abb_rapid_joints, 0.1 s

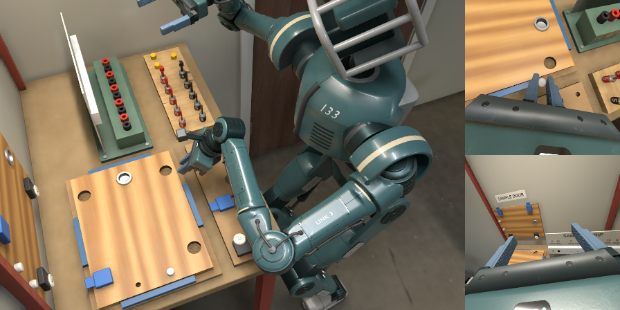R joints 32 66 20 139 -116 72 32, 417 -305 385, 98 21 -7, 21 -98 5, 110. L joints 73 12 -77 112 -135 89 62, 441 -77 73, 51 -29 -81, -50 -87 0, 16. Torso joints 341. Base. Camera 576 644 1079, -21 -56 -80, -93 36 0
T_ROB_R: MoveAbsJ [32.2,66.5,20.5,139.3,-116.4,71.8,31.8], vmax, fine, tool0;
T_ROB_R: g_MoveTo 110.0;
T_ROB_L: MoveAbsJ [73.2,12.1,-76.9,111.6,-135.0,88.6,62.4], vmax, fine, tool0;
T_ROB_L: g_MoveTo 15.8;
Set_torso [341.1];
Set_base [0.0,0.0,0.0];

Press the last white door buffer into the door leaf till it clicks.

T_ROB_R: MoveAbsJ [32.3,66.5,20.5,139.3,-116.4,71.9,31.9], vmax, fine, tool0;
T_ROB_L: MoveAbsJ [72.8,20.4,-74.7,112.3,-132.3,84.5,56.1], vmax, fine, tool0;
T_ROB_L: g_MoveTo 0.0;
